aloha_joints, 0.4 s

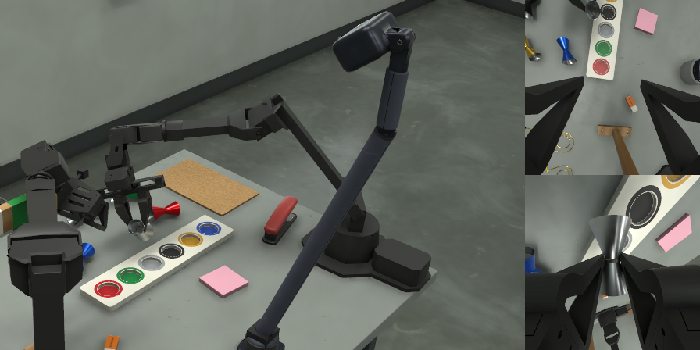R joints 36 41 60 24 97 -87, 402 -125 82, -46 16 -87, -78 -55 31, 18. L joints 42 12 80 27 73 129, 353 86 222, -10 -50 -86, -99 0 11, 66. Camera -590 1096 1137, 43 -75 -50, -83 -55 10
[0.735, 0.211, 1.400, 0.474, 1.268, 2.258, 1.00, 0.621, 0.716, 1.043, 0.414, 1.685, -1.517, 0.28]

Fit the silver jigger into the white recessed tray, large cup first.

[0.735, 0.211, 1.399, 0.474, 1.268, 2.258, 1.00, 0.529, 0.698, 1.287, 0.819, 1.680, -1.996, 0.13]
